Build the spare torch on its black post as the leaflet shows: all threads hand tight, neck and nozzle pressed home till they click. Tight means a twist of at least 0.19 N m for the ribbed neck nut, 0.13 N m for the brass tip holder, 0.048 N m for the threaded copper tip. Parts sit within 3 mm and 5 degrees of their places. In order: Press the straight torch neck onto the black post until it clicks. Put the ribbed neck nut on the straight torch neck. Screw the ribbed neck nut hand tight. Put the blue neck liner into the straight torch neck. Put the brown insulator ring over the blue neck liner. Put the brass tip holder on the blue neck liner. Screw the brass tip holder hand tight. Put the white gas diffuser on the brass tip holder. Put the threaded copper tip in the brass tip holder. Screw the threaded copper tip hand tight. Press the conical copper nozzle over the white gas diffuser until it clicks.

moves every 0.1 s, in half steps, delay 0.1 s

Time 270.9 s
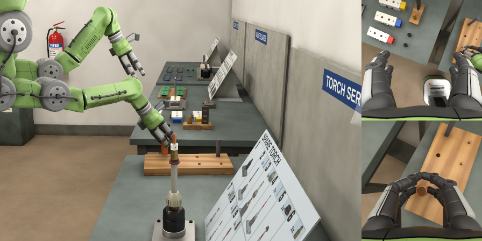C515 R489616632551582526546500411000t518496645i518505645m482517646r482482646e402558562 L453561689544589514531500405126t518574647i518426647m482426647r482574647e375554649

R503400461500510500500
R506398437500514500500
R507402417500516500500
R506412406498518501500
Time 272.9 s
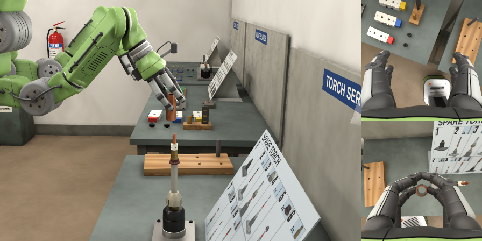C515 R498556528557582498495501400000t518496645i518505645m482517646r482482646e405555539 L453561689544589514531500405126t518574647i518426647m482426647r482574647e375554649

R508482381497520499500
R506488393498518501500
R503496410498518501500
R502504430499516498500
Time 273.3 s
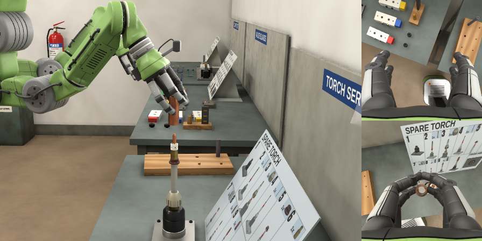C515 R500553504556583490483500402000t518496645i518505645m482517646r482482646e410551531 L453561688544589514531500405126t518574647i518426647m482426647r482574647e375554649

R500518458499512498500
R499530480499508498500
R498530496
R496524502
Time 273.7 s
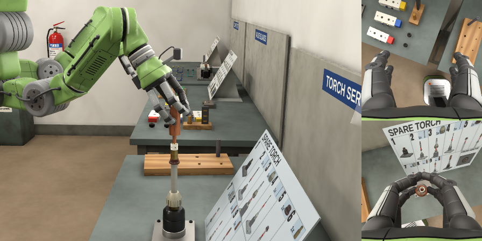C515 R501557496555582486475501403000t518496645i518505645m482517646r482482646e411553529 L453561688544589514531500405126t518574647i518426647m482426647r482574647e375554649

hold
R498504501
hold
hold
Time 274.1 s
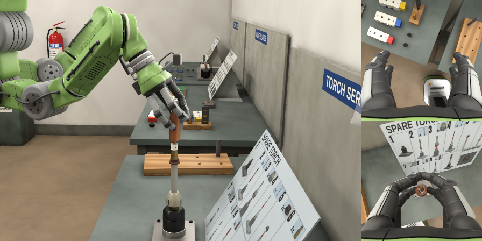C515 R501560497555582486475500403000t518496645i518505645m482517646r482482646e410555529 L453561688544589514531500405126t518574647i518426647m482426647r482574647e375554649

hold
hold
R496496502
R495496503
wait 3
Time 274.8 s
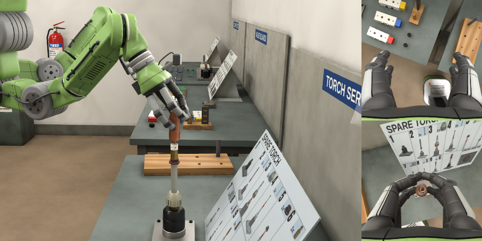C515 R501560497555582486475500403000t518496645i518505645m482517646r482482646e410555529 L453561688544589514531500405126t518574647i518426647m482426647r482574647e375554649

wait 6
R497506499
R497514499
R496524500
R496528500
R497532499
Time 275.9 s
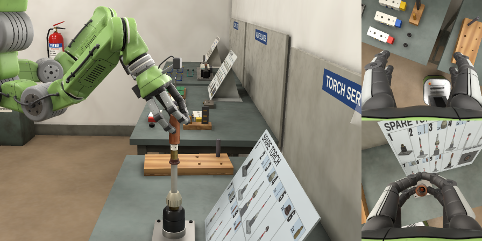C515 R501563497555582486475500403000t518496645i518505645m482517646r482482646e409557530 L453561688544589514531500405126t518574647i518426647m482426647r482574647e375554649

R498530501
R498526501
R496520502
R496516500
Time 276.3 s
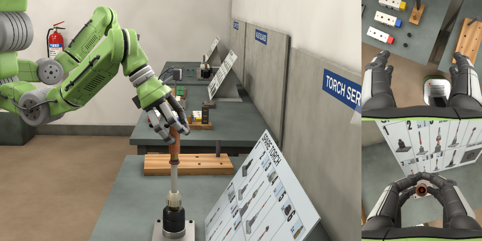C515 R501569497556582486475500403000t518496645i518505645m482517646r482482646e407560530 L453561688544589514531500405126t518574647i518426647m482426647r482574647e375554649

R498510501
R498508501m500462478
R498510501
R498512501
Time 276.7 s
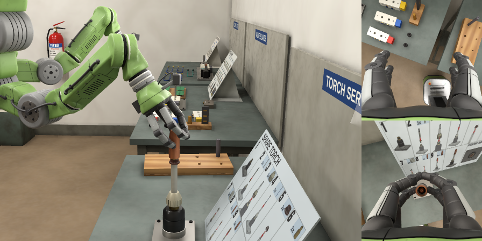C515 R501571497556582486475500403000t518496645i518505645m482517646r482482646e406562531 L453561689544589514531500405126t518574647i518426647m482426647r482574647e375554649

R500514500
R500512500
R500514500
R500516500499502503500
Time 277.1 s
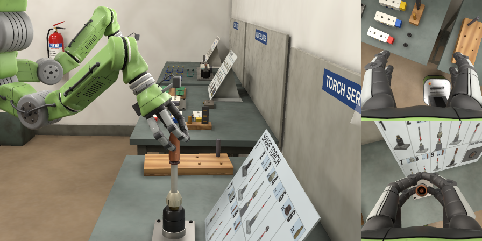C515 R501573497556582486475500403000t518496645i518505645m482517646r482482645e406563531 L453561689544589514531500405126t518574647i518426647m482426647r482574647e375554649

R500516500r500538478
R499518498501500502500
R499520498
R499520498
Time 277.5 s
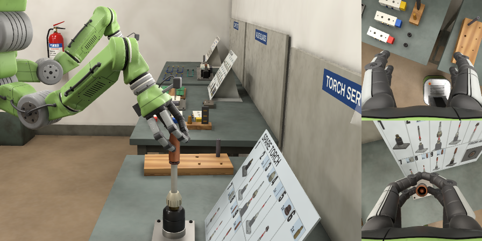C515 R501574497555582485474499403000t518496645i518505645m482517646r482483645e406563531 L453561689544589514531500405126t518574647i518426647m482426647r482574647e375554649

hold
R499514498
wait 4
R499510498
R497506499
R497502499
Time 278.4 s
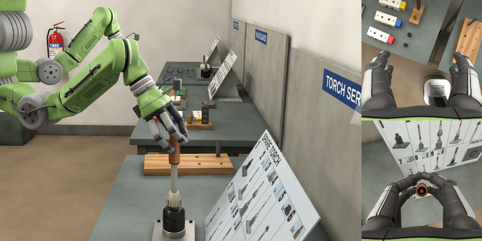C515 R501574497555582485475499403000t518496645i518505645m482517646r482483645e406563531 L453561689544589514531500405126t518574647i518426647m482426647r482574647e375554649

R497498499
R496494500
R496492500
hold
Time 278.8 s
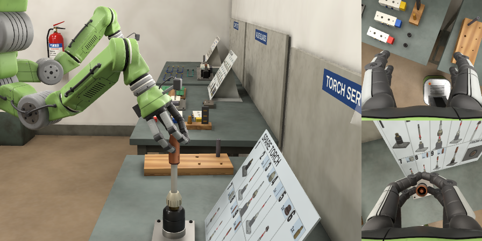C515 R501574497555583485475500403000t518496645i518505645m482517646r482483645e406563531 L453561688544589514531500405126t518574647i518426647m482426647r482574647e375554649

hold
R496492502
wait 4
Rm500473487r500527487
Rm500509499r500491499
Rm500507499r500493499
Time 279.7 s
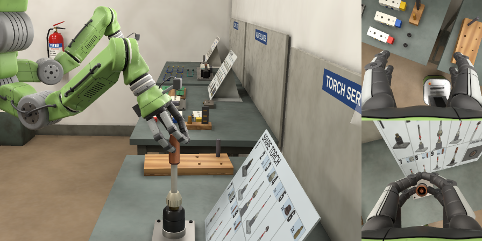C515 R501574497555582485474500403000t518496645i518505645m482517646r482482646e406563531 L453561688544589514531500405126t518574647i518426647m482426647r482574647e375554649

Rm500507498r500493498
Rm500510499r500490499
Rm500507501r500493501
Rm500505502r500495502
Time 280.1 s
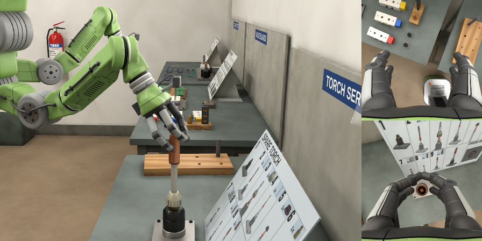C515 R501573497555582485474500403000t518496645i518505645m482527644r482473644e406562531 L453561689544589514531500405126t518574647i518426647m482426647r482574647e375554649

Rr500499502
R497500499m500500501
Rr500501501
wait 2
R498484501t500489501i500503499m500491500r500508500e498484501
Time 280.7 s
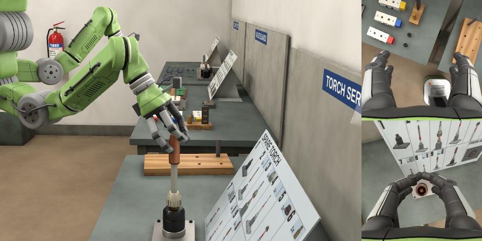C515 R501573497555582485474500403000t518496645i518505645m482530646r482470646e406562531 L453561688544589514531500405126t518574647i518426647m482426647r482574647e375554649

R498468501t500477502i500522502m500497500r500503500e505478497
R498448505500502500500t500476502i500527502m500504500r500496500e518476496
R501438517501504502500t500474501i500531502m500513500r500487500e531480494
R507430548502508504500t500479500i500524500m500517500r500483500e538474506
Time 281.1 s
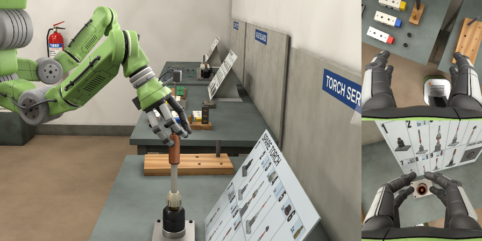C515 R501568497555582485474500403026t518478647i518519646m482526646r482474647e407559531 L453561688544589514531500405126t518574647i518426647m482426647r482574647e374554649

R514438580503514505500t500486500i500515500e543472521
R518452602503516505500m500507500
R520468608501516506500r500497500
R517482596501514506500e532480538
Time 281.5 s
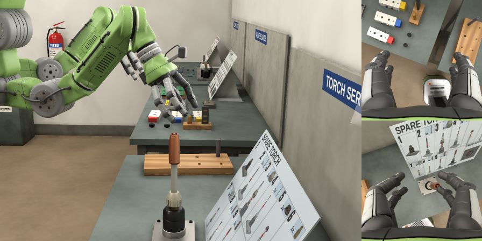C515 R503556511551584482466500406068t518458647i518542647m482542646r482458647e415554534 L453561688544589514531500405126t518574647i518426647m482426647r482574647e374554649

R512494576503512505500e526490532
R508504549504508503500e517498521
R503510525504506503500e508500512
R500508509e503502505
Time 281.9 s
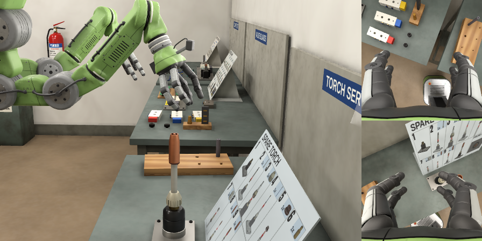C515 R506554527546586478458500409069t518457647i518543647m482542646r482457647e419551541 L453561689544589514531500405126t518574647i518426647m482426647r482574647e374554649

Re501500502
hold
hold
hold
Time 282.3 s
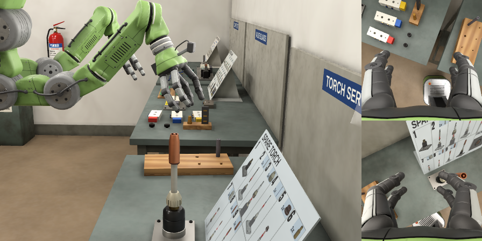C515 R507555528545587478457500410069t518457647i518543647m482542646r482457647e420551541 L453561688544589514531500405126t518574647i518426647m482426647r482574647e374554649

hold
hold
R499500498
hold
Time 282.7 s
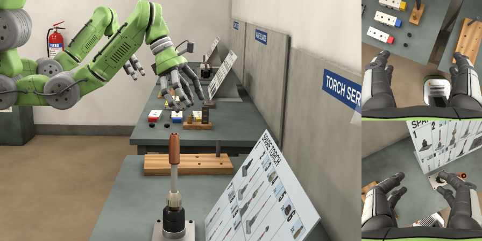C515 R507555528545587478457500410069t518457647i518543647m482542646r482457647e420551541 L453561689544589514531500405126t518574647i518426647m482426647r482574647e374554649

hold
hold
hold
hold
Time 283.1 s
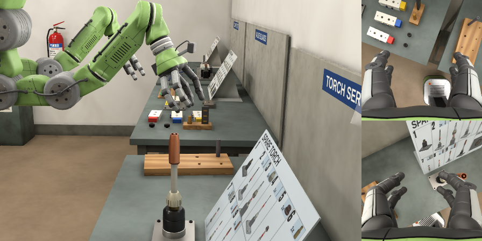C515 R507556528545587479457500410069t518457647i518543647m482542646r482457647e420551541 L453561689544589514531500405126t518574647i518426647m482426647r482574647e374554649

done
